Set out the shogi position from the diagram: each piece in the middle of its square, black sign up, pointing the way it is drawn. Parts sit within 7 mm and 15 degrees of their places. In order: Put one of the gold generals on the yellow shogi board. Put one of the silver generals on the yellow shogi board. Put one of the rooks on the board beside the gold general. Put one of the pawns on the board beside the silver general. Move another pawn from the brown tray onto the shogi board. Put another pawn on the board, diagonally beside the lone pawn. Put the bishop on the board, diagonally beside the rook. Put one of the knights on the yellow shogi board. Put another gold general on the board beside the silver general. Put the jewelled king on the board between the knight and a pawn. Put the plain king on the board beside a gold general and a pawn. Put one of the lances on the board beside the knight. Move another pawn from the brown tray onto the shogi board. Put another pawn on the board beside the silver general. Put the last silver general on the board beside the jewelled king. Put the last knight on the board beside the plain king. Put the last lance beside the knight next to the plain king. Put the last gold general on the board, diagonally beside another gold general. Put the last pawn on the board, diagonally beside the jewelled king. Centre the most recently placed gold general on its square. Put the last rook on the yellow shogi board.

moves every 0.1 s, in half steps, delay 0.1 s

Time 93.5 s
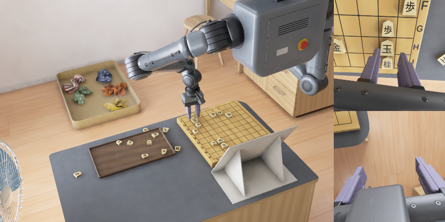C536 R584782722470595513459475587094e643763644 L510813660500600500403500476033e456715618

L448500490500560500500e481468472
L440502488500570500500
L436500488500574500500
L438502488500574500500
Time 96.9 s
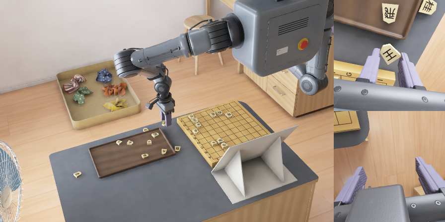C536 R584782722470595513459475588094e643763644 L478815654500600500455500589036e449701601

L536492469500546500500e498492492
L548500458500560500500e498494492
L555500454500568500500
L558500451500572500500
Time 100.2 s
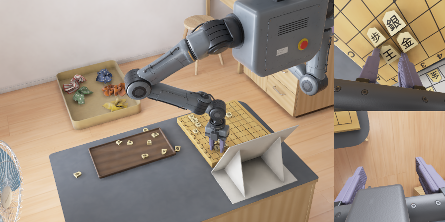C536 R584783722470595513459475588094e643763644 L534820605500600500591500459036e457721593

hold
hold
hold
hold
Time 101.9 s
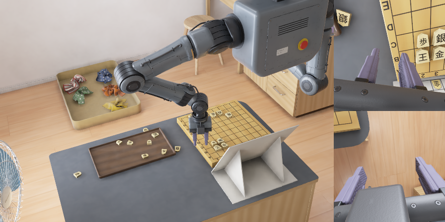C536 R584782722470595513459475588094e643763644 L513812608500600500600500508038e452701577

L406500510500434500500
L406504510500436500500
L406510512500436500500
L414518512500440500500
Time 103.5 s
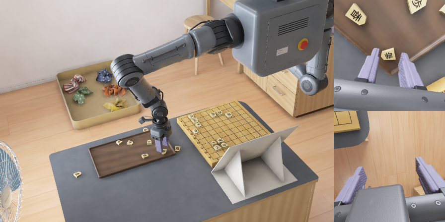C536 R584782722470595513459475588094e643763644 L474822613500600500551500586038e452692571

L500520500
L498512500
hold
L500502500
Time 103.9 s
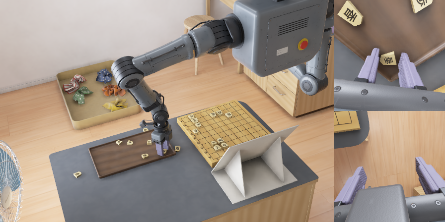C536 R584782722470595513459475588094e643763644 L474826613500600500551500586038e452695573

L502500500500500500487
hold
L500500500
hold
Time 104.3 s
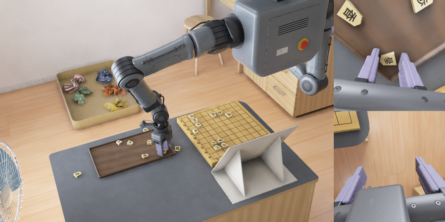C536 R584782722470595513459475588094e643763644 L474826613500600500551500586038e452695573

hold
hold
L500498500500500500493
L500484500500500500504
L500466502
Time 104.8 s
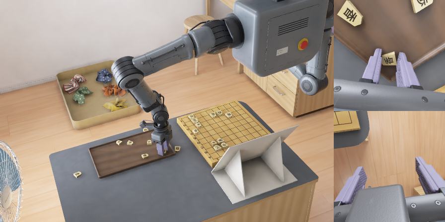C536 R584782722470595513459475588094e643763644 L474825613500600500551500586029e452694572

L504454509500496500500
L511450520500492500500
L520454541500488500500
L531464561500482500500
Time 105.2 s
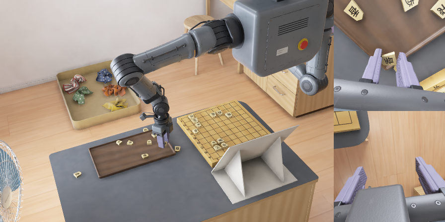C536 R584783722470595513459475588094e643763644 L477814618500600501546500589029e452690570

L539480579500476500500e487532565
L546494592498472500500
L548500598498472500500
L551502595500470500500
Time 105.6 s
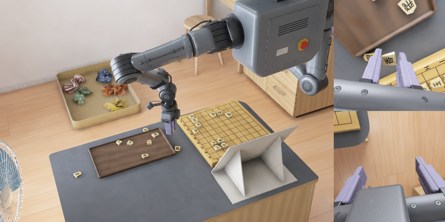C536 R584782722470595513459475588094e643763644 L485812634500600500531500595029e449696582

L551500595500470500500
L548500591500472500500
L543502584500474500500
L535506570500478500500
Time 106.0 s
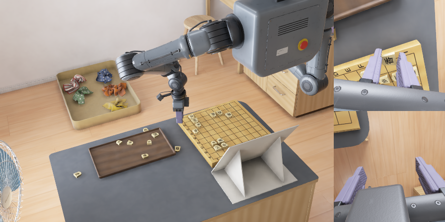C536 R584782722470595513459475587094e643763644 L496812654500600500509500600029e450707604

L525512545500486500500
L515516527500492500500
hold
L501504504500498500500
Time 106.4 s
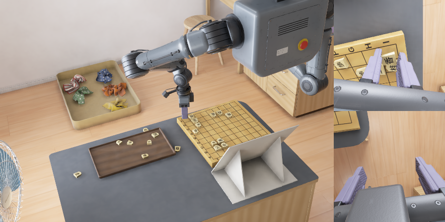C536 R584782722470595513459475587094e643763644 L501815664500600500499500600029e454713616

L500500500
hold
L500502500
L500510500500498500500
L500518500
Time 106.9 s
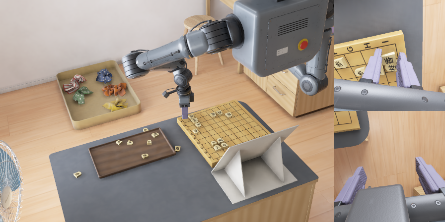C536 R584782722470595513459475588094e643763644 L500815664500600500499500600029e454713616

L500522500502498500500e503504503
L500522500
L498516500
L500510500500500500510
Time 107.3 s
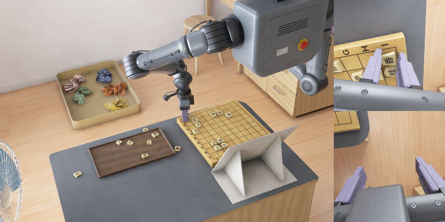C536 R584782722470595513459475588094e643763644 L500820664500600501497499600029e455714617

L500504500500500500506
hold
hold
L500498500
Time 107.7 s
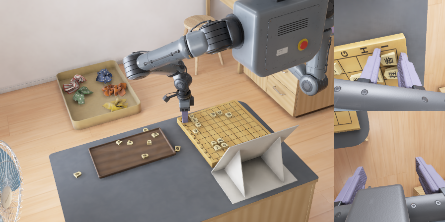C536 R584782722470595513459475587094e643763644 L501820664500600500497500600039e455715617

L500486500500500500500
L498472500
L489462496500502500500
L477462489500508500494
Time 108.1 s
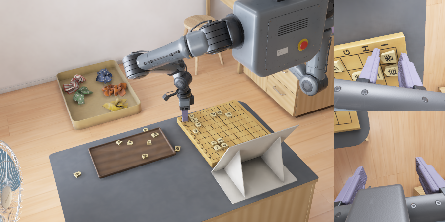C536 R584782722470595513459475588094e643763644 L500817664500600500497500600035e455713616

L459476481500514500500
L438492472500520500500
L417500462500526500500
L403500455500530500500
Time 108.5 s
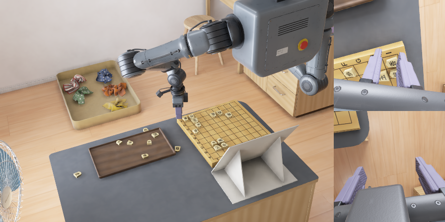C536 R584782722470595513459475587094e643763644 L492812660500600501507499600029e451707608

L399500454500532500500
L399500454500532500500
L399500456500532500500
L399500454500532500500e498466457
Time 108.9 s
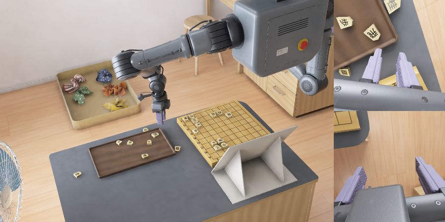C536 R584782722470595513459475588094e643763644 L467812649500600500533500594029e448698590

L399500454500532500500
L399500454500534500500
L399508454500534500500
L401514456500532502500
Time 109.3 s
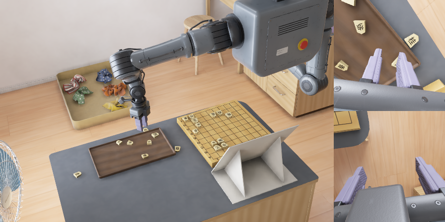C536 R584782722470595513459475587094e643763644 L447812640500600500553500585029e448694584

L414522459500528502500
L429530468500522500500
L452528479500516500500
L471520488500510502500
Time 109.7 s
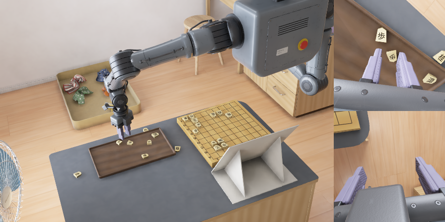C536 R584783722470595513459475588094e643763644 L428817631500600500570500572029e449694583

L486510495
hold
L500500500500500500500
L500500500
L500502500
L500512500
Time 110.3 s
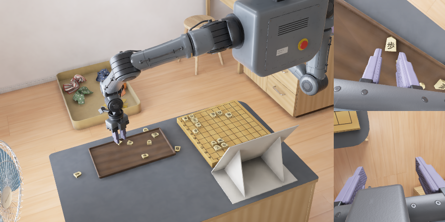C536 R584782722470595513459475587094e643763644 L424820630500600500573500568029e449696585

L500524502
L500528502
L502524501
L500516500
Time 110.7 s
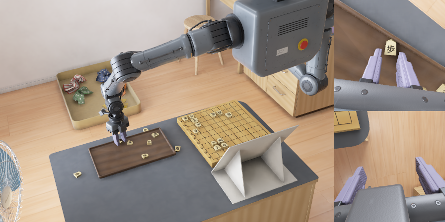C536 R584782722470595513459475588094e643763644 L424824630500600500573500568029e449698587

L500510500500500500487
hold
hold
hold
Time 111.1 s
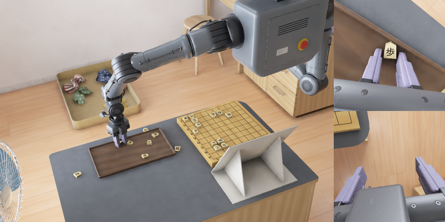C536 R584782722470595513459475587094e643763644 L424826630500600500573500568025e449700588

hold
hold
L500498500500500500494
L500484500
L500468500
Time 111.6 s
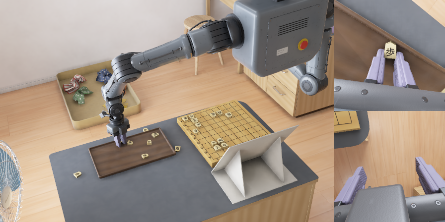C536 R584782722470595513459475588094e643763644 L424826630500600500573500568021e449700588

L509454502500494500500
L522448505500484500500
L543454508500470500500
L563464514500456498500
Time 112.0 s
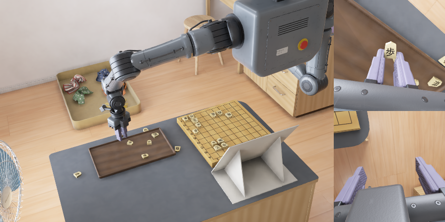C536 R584782722470595513459475588094e643763644 L428816631499600500567500575021e449694583

L583480520500444498500
L595494521500434500500
L602502521500428500500
L602502521500428498500e497508515
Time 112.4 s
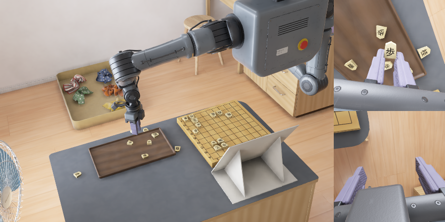C536 R584782722470595513459475588094e643763644 L446812634499600500527500596021e449692579

L602500521500428498500e497512521
L602498523500428500500e498518525
L604502521500428500500e499526531
L602502521500428498500e499528539
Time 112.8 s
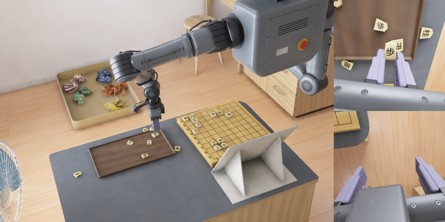C536 R584782722470595513459475587094e643763644 L469812639500600500473500596021e449695583

L602500521500428498500
L600498522500428500500
L602500521500428500500
L602502521500428498500
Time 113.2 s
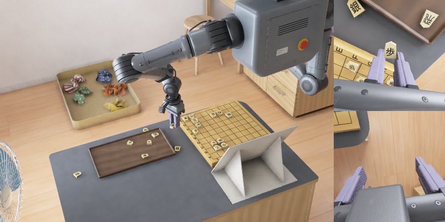C536 R584782722470595513459475588094e643763644 L491812644500600501427499569021e449703593

L600500522500428498500
L602500521498428500500
L602500521498428500500e539560585
L600500522500430500500e544556584
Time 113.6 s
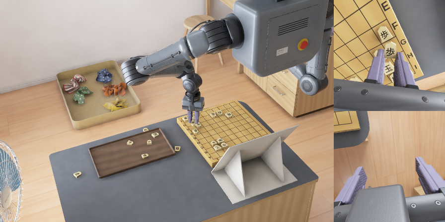C536 R584782722470595513459475588094e643763644 L516812649500600500401500514021e456718612

L587504519500438500500e545546578
L573508514500448500500e542530572
L550512511500462500500e531518552
L529514508500478500500
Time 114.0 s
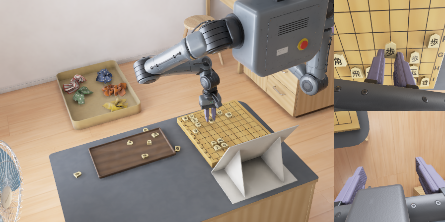C536 R584782722470595513459475587094e643763644 L533814652500600500403500476021e465726627

L513508501500490498500
L502502500
L498500500500498500500
hold
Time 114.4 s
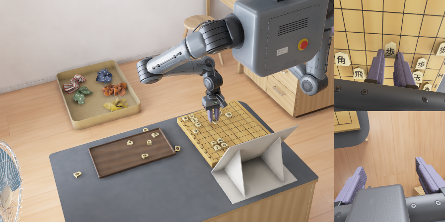C536 R584782722470595513459475587094e643763644 L534815652500600500404501471021e466727628

hold
L500510498
L500518498
L500522498
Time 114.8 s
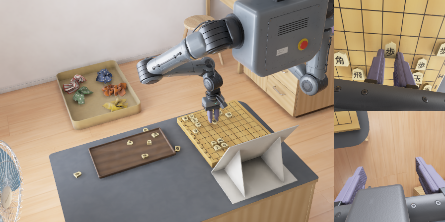C536 R584782722470595513459475588094e643763644 L534816652500600500404500471021e467727628

L500520498
L500514500
L500510500500500500510
L500504500500500500506
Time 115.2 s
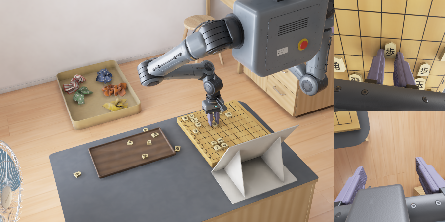C536 R584782722470595513459475588094e643763644 L534820652500600500404500471021e467729626

L500500500
hold
hold
hold
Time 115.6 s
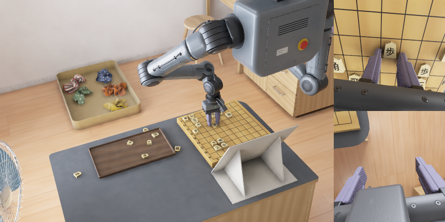C536 R584782722470595513459475588094e643763644 L534820652500600500404500471027e467729626

L500498500
L500486500
L498472500
L487464497500502500500
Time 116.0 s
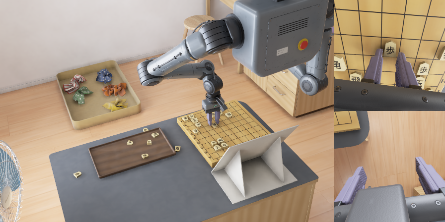C536 R584782722470595513459475588094e643763644 L534818652500600500404500471027e467729626

L473462492500504500503e475464500
L451476483500506500500e462454476
L425492479500510500500e455454439
L402500470498514500500
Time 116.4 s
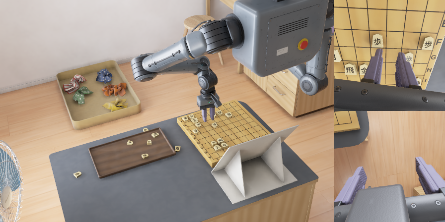C536 R584782722470595513459475587094e643763644 L526812650500600500403500474027e461722624

L389500465500514500500
L383500464500514500500
L380500463500516500500
L381500464500516500500
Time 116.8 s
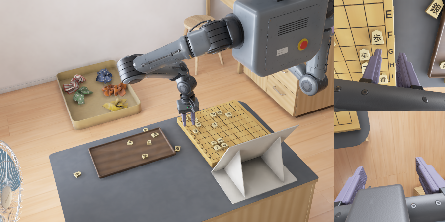C536 R584782722470595513459475588094e643763644 L501812642500600500401500485030e451709602

L381502464502516500500
L381508464502518500500
L385514464500516500500
L398522467500514502500
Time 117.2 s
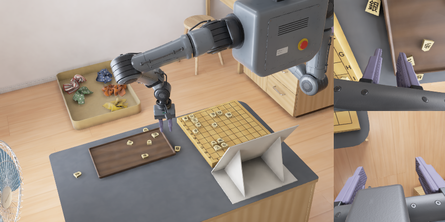C536 R584782722470595513459475588094e643763644 L472814633500600500400500499030e450696580

L415528473500512502500
L442528483500508500500
L465520492500504500500
L485510495
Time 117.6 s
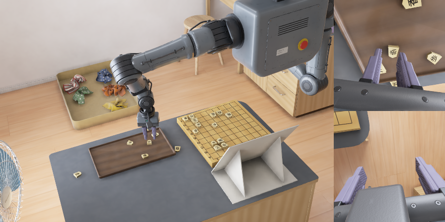C536 R584782722470595513459475588094e643763644 L458819629500600500400500505030e450695578

hold
hold
hold
L502514501500502500500e497502513
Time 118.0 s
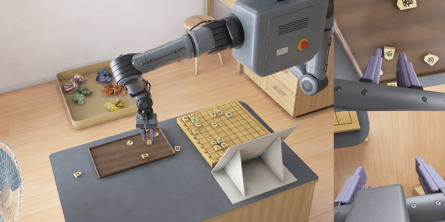C536 R584782722470595513459475588094e643763644 L457819629500600500400500506030e450695578

L502528501
L500528502
L502522500
L500516498
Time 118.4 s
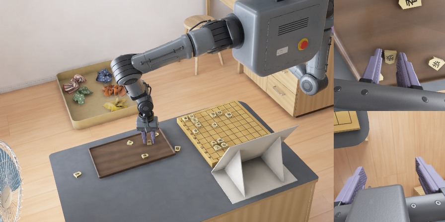C536 R584782722470595513459475588094e643763644 L458824629500600500400500507030e450697581

L500510500500500500486
hold
hold
hold
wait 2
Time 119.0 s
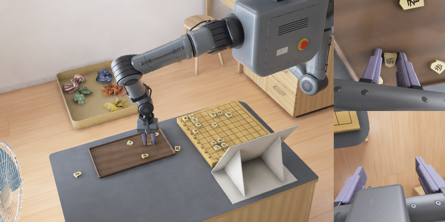C536 R584782722470595513459475588094e643763644 L458826629500600500400500506030e450698582

hold
hold
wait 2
L500498500500500500494
L500484500
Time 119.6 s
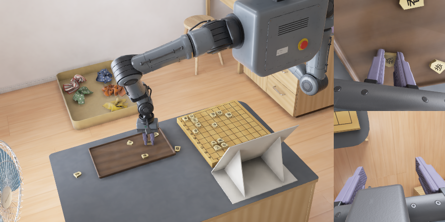C536 R584782722470595513459475588094e643763644 L458826629500600500400500506021e450698582

L502468500
L512454499500498500500
L527450500500496500500
L551454498500494500500
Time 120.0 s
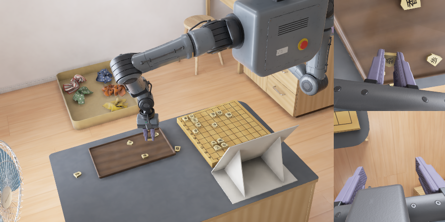C536 R584782722470595513459475587094e643763644 L461817629500600500400500505021e450694578

L576464499500490500500
L600480499500486500500
L617494499500486498500
L623502498498486499500
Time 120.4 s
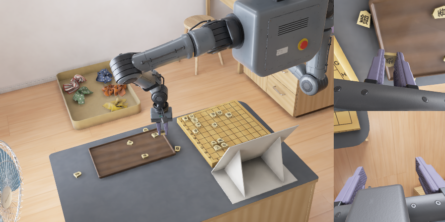C536 R584782722470595513459475588094e643763644 L478812629500600501400500497021e450693577

L623502498500484500500e498542552
L623500498500484500500e502552561
L621500498500484500500e510566570
L623502498500484498500e521578581
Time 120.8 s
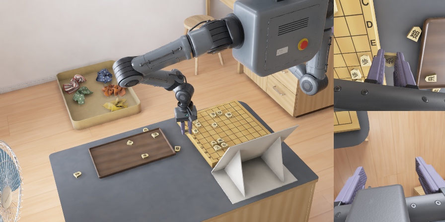C536 R584782722470595513459475588094e643763644 L505812628500600500401500485021e450703587

L621500498500484498500e534584593
L604502498500486500500
L588506498500488500500
L559512498498492500500
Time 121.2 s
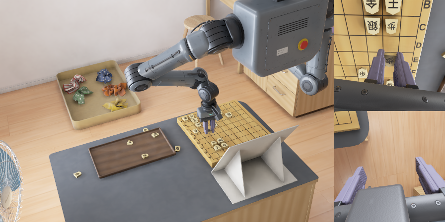C536 R584782722470595513459475588094e643763644 L531813628500600501404500473021e459724609

L534516498498494500500
L516512498
hold
hold
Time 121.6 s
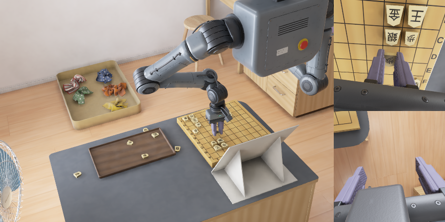C536 R584782722470595513459475587094e643763644 L536815627500600500404500471021e464729613

hold
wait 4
L498500499
hold
L500500500
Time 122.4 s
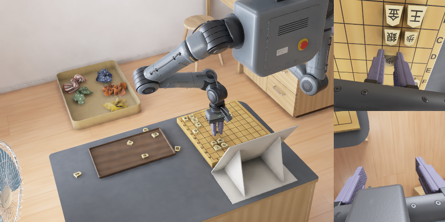C536 R584782722470595513459475588094e643763644 L536815627500600500404500471021e463729613

hold
L500504500
L498512499500502500500
L498520499
